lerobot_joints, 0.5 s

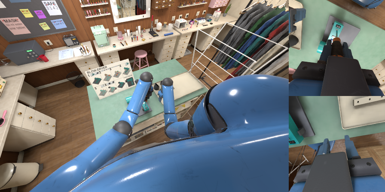R joints 23 8 105 0 -113 -23, 441 -370 122, 0 0 -100, 0 -100 0, 42. L joints -49 40 72 0 -112 -119, 458 -212 222, 0 0 -100, -22 98 0, 30. Torso joints 827. Base. Camera 95 -30 860, 50 -23 -83, -42 -91 0
{"right_j1.pos": 23.2, "right_j2.pos": 7.6, "right_j3.pos": 105.2, "right_j4.pos": -0.1, "right_j5.pos": -112.8, "right_j6.pos": -23.3, "right_grip.pos": 45, "left_j1.pos": -48.6, "left_j2.pos": 40.4, "left_j3.pos": 72.0, "left_j4.pos": -0.1, "left_j5.pos": -112.4, "left_j6.pos": -118.9, "left_grip.pos": 32, "t1.pos": 826.7, "forward.pos": 0.0, "left.pos": 0.0, "turn_left.pos": 0.0}

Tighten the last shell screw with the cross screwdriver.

{"right_j1.pos": 23.2, "right_j2.pos": 7.7, "right_j3.pos": 105.1, "right_j4.pos": -0.1, "right_j5.pos": -112.8, "right_j6.pos": -23.3, "right_grip.pos": 45, "left_j1.pos": -48.2, "left_j2.pos": 40.3, "left_j3.pos": 71.9, "left_j4.pos": 0.5, "left_j5.pos": -112.4, "left_j6.pos": -164.7, "left_grip.pos": 0, "t1.pos": 826.6, "forward.pos": 0.0, "left.pos": 0.0, "turn_left.pos": 0.0}
